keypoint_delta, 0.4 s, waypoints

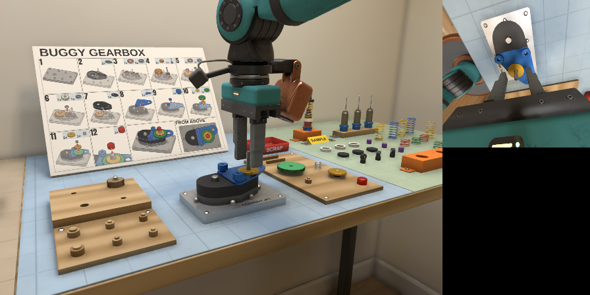R 45 165 562, 0 100 0, -46 0 89, 40. Camera 1044, 0 26 97, 100 0 0

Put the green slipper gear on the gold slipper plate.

R524445528505501492496501508
